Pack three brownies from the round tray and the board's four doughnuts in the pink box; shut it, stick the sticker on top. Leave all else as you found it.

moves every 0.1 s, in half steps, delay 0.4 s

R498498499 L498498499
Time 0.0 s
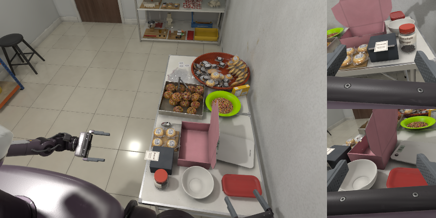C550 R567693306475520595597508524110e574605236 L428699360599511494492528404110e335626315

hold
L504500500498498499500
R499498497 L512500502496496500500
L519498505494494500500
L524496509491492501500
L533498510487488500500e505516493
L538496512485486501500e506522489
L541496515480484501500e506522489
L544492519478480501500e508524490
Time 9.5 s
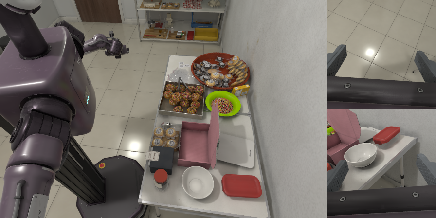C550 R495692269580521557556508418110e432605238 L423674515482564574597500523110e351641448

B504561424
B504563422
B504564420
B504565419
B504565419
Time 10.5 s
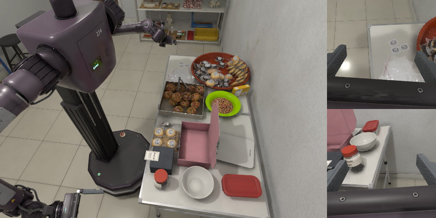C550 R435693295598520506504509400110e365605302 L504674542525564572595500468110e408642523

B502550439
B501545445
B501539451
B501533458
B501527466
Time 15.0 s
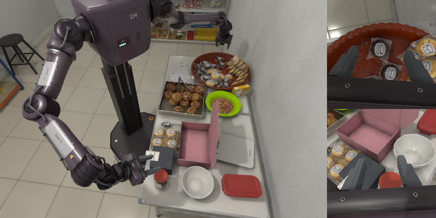C550 R487685334573551545553500415050e388626357 L605708579517590540592500461073e514641550

L498572506
L500582506501498498500
L500582506
L500574504
L498560506
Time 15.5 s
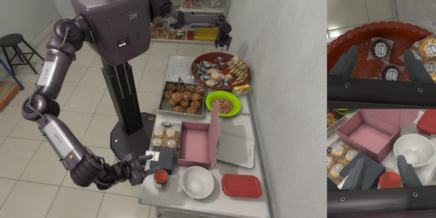C550 R486685334573551545553500415050e388626357 L604714579516590540592501461073e514641550

L500544504
L500532504
L499524504
L497512501
hold
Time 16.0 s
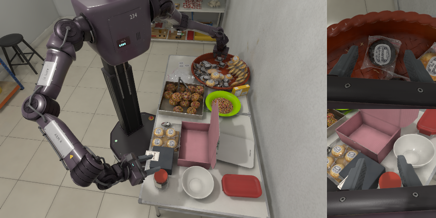C550 R487685334573551545553500415050e388626357 L605735581516590541593500462073e520643546

L497500501500500500466
hold
hold
hold
hold
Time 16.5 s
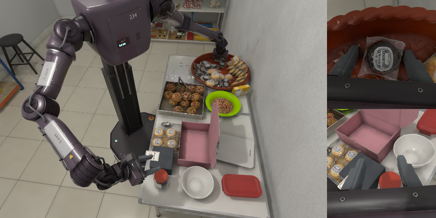C550 R486685334573551545553500415050e388626358 L605741582517590541593500462073e524643543

hold
hold
hold
hold
hold
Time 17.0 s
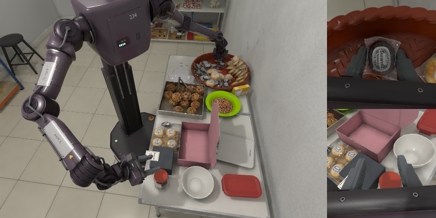C550 R486685334573551545553500415050e388626358 L605741582517590541593500462040e524643543

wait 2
L500494506
L502484511
L502460507
L499436497498502499500e469490527
L495414490497514501500e458486533
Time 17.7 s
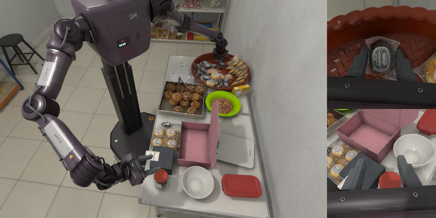C550 R486685334573551545553500415050e388626358 L605741582517590541593500462040e524643543

L491400484499524504500
L490398475499534504500
L487406465496538505500
L482428451496540505500
L476454433496540505500
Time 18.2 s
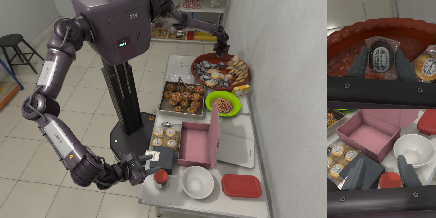C550 R486685334573551545553500415050e388625358 L605728582518590539591500458040e518641549

L468478418495538507500e471510502
L464490406495538507500
L463498399496540505500
L462502396496540505500
L460502396495540507500
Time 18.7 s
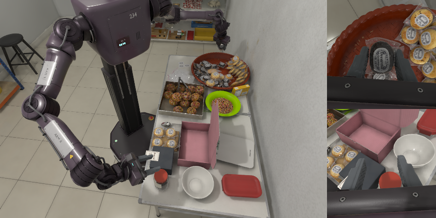C550 R486685334573551545553500415050e388625357 L601706570527592529571502429040e506636557

L462500396495540507500
L459502397496540505500e489510494
L456502399495540502500
L456500400495540502500
L452500404497540503500
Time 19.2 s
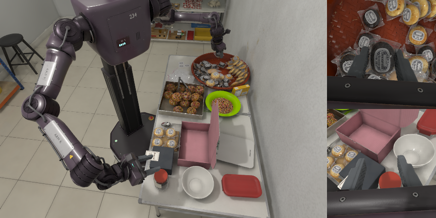C550 R486685334573551545553500415050e388626357 L592705543530594516540503408040e499638557

L452502405496540500500
L450502409496538500500e491508495
L447502412496538499500
L447502412497540497500
L444502415497540497500
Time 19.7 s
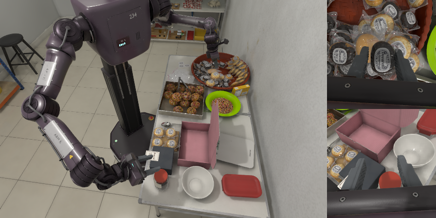C550 R486685334573551545553500415050e388626358 L581705518531595503506501400040e496640556

L444502415495540496500
L442504415495538496500e495508496
L441504416495538496500e498510493
L441502416496540494500e506508496
L439502416496540494500e515508495
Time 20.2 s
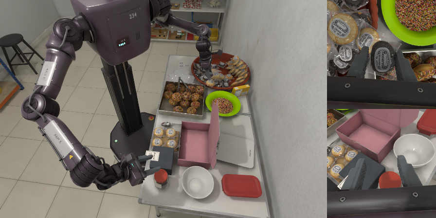C550 R486685334573551545553500415050e388625358 L566706491530595488466499406040e494640556

L441502416495536496500e522512487
L446502416495534496500e529520479
L450504416497532497500e533530468
L453506414499528497500e534542453
L459506410500522500500e532552437
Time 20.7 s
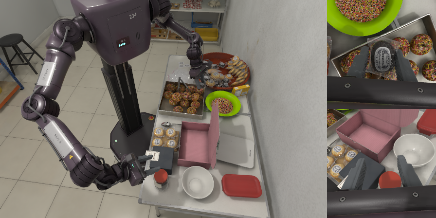C550 R486685334573551545553500415050e388626358 L550708467527593474433499425040e494642554

L462506407502518501500e523560419
L466506402504512501500e511564400
L470508397505508504500e500564385
L477508394505502504500e492556371
L482510393507496505500e492544367
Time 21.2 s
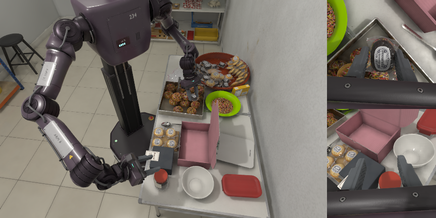C550 R486685334573551545553500415050e388626358 L538709445522592466416500445040e503651544

L486510393508492507500e497530364
L492508390510490508500e506512368
L493508391511490506500e516496371
L493510393511488506500
L493510393511488506500
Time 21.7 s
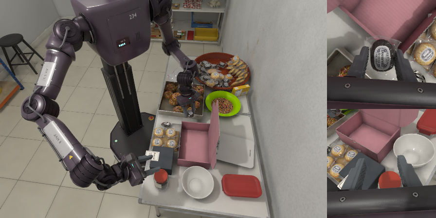C550 R486685334573551545553500415050e388626358 L530712417517594469413500451040e503667513

L494508395509488505500
L495508411507490505500
L498506431505492504500
L499502463
L500500494499498502500
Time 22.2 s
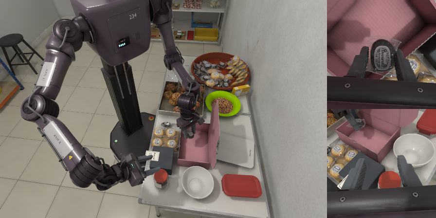C550 R486685334573551545553500415050e388626358 L527715382513598483418500442040e507665477

hold
hold
hold
hold
L502522501
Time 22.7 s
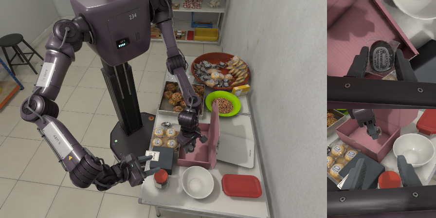C550 R486685334573551545553500415050e388626358 L526717366510599488422501438040e510657460

L503548499
L504568501
L504574501
L502566501
L500550500
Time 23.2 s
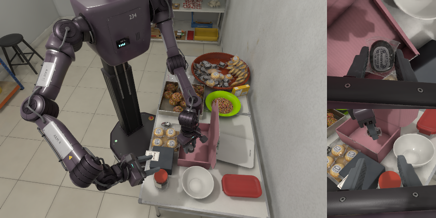C550 R486685334573551545553500415050e388626358 L526719366510599488422500438040e511657460

L500534500
L501522503498500499530
L501510503
hold
hold
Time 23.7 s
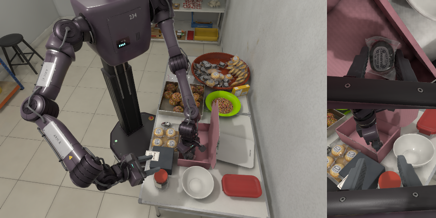C550 R486685334573551545553500415050e388626358 L527736366510599488422501438040e513653456

hold
hold
hold
hold
hold
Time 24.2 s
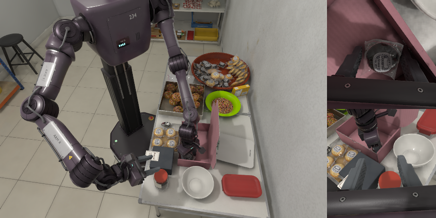C550 R486685334573551545553500415050e388626358 L527741365511599487422500438061e513653455

hold
L500496506
hold
hold
hold
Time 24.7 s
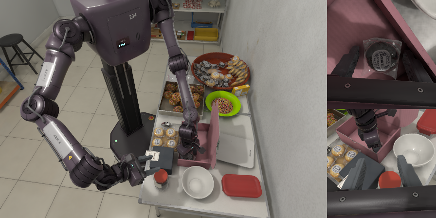C550 R486685334573551545553500415050e388626358 L527741365510599487422500438070e513653455

L499472504e496506505
L498446506e496512516
L497428508e496512516
L495420509
L497422514
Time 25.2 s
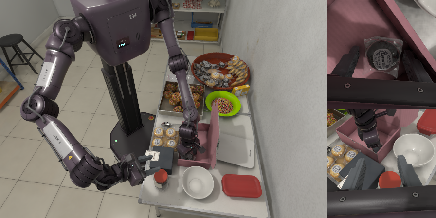C550 R486685334573551545553500415050e388626358 L527740366510599488422500438070e513653455

L499430525500502500500
L501446549496506499500
L505464574493508495500
L507480592493508495500
L507490603491508495500
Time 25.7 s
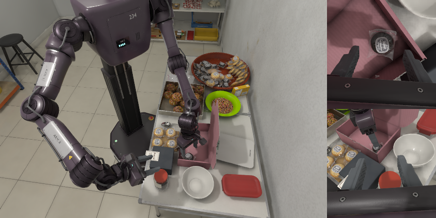C550 R486685334573551545553500415050e388626358 L527722367511599487422500438070e511658462

L506494605491510495500
L506494605491512495500
L506494605491510495500
L506494605491510495500e488496613
L508494605491508495500e495484618
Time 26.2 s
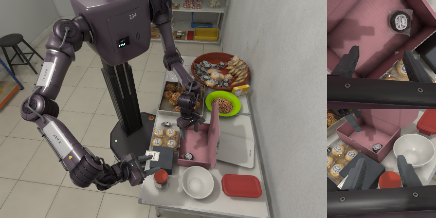C550 R486685334573551545553500415050e388626358 L528712387513597480418499443070e505667482

L512494605491506495500e506470617
L516494602492504497500
L521496599494502498500
L525496599496498499500
L530494597498494499500e490442584
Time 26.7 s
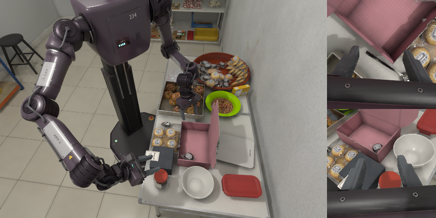C550 R486685334573551545553500415050e388626358 L530710415517594470413500451070e502667514

L537494595500488500500e479448569
L542496594500486500500e479452558
L546496594501482503500e480460544
L553496592503478503500e483468530
L558496590505476504500e489476519
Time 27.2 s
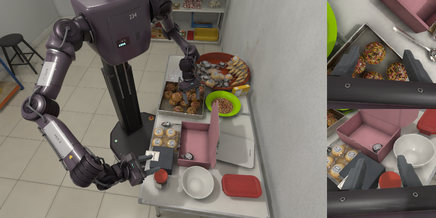C550 R486685334573551545553500415050e388625358 L535709440518592465412499452070e503652543

L558496590507474505500e497482514
L560496591507474505500e502484511
L560496591507474505500e505486508
L558496590507474505500e508488507
L558496590505474504500
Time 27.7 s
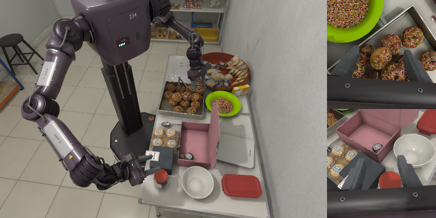C550 R486685334573551545553500415050e388626357 L550707468522593470423498436070e497641555

L556496591503476503500
L555498593504478501503
L553498592504482501500
L551498592501484498506
L549498593500484496500e495496502
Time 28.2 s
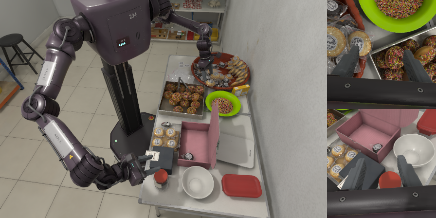C550 R486685334573551545553500415050e388625358 L567706492524595481441499419070e497636558

L546500596500486496500e495498502
L546500596500490494500e497500501
L543502597499490491505e495514492
L542502594497492490500e497516490
L539502596497494490500e505502498
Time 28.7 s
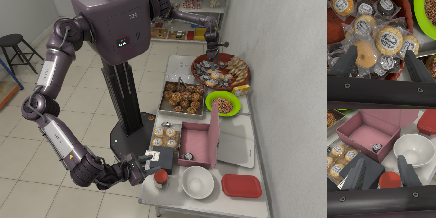C550 R486685334573551545553500415050e388625358 L580706515526596486455499411076e497633560

L541502596498494489500e514492503
L539502596498494489500e519490505
L533502583497496490500e522490504
L527500565496498492500e523492502
L514498537500498496500
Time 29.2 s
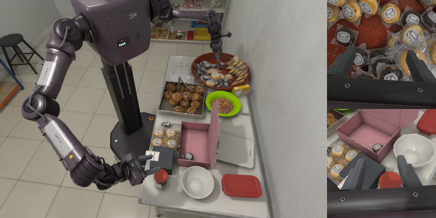C550 R486685334573551545553500415050e388625358 L594707544534593487464500407081e496635559

hold
hold
hold
hold
hold
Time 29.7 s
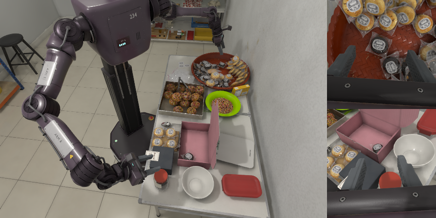C550 R486685334573551545553500415050e388626357 L602707563541590485467500406081e502632560

L496500499
L494500498
hold
hold
hold
L498520499
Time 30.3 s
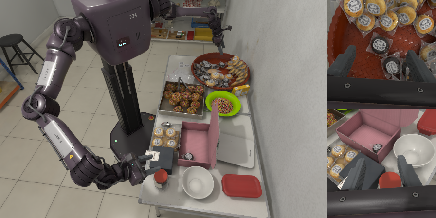C550 R486685334573551545553500415050e388626357 L602707563542590486468500405081e501632560

L500544500500498500500
L500562500500496500500
L500574500500496500500
L500578500501496498500
L502572501501496498500
L503558499e525524473
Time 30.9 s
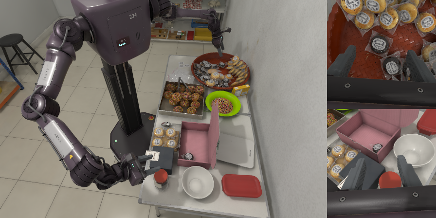C550 R486685334573551545553500415050e388626357 L602711563541590486468500405081e502634559

L508542496
L510534495
L511530498
L510524497
L508518496
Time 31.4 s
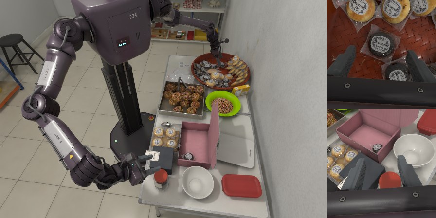C550 R486685334573551545553500415050e388625357 L603732563542590488471500404081e508640554

L504510500
hold
hold
L500500500500498500460
L500500500500498500460
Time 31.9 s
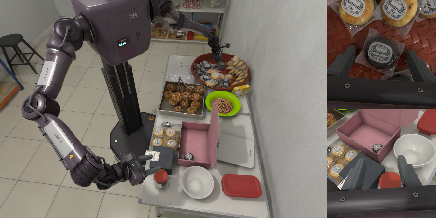C550 R486685334573551545553500415050e388625358 L606740562542590488471500404081e515642549

L498500499500500500460
hold
L497500501500500500469
L498500499
hold
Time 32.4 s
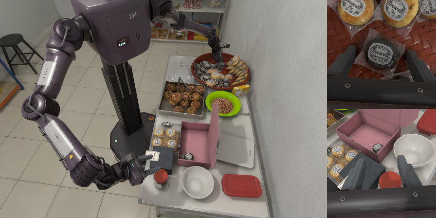C550 R486685334573551545553500415050e388625357 L607741562542590488472500404081e516642548

L498500499
hold
hold
L498496499
L496480500
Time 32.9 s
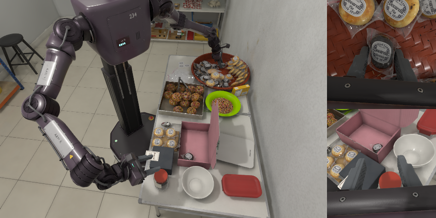C550 R486685334573551545553500415050e388625357 L607741562542590488472500404040e516642548

L492458504
L488438504500504500500
L484422503501510503500e469476531
L482408502504518506500e479466533
L481400499505526508500e491452535
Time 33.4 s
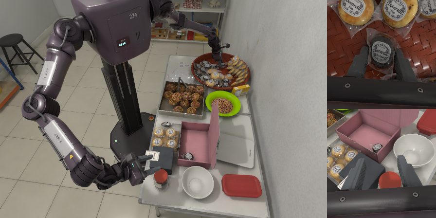C550 R487685334573551545553500415050e388625357 L607739562542590488472500404040e514642549

L478408485505530510500e496454528
L471426468505528510500e494466521
L466450447505522508500
L464470429504518508500
L461486415502516505500
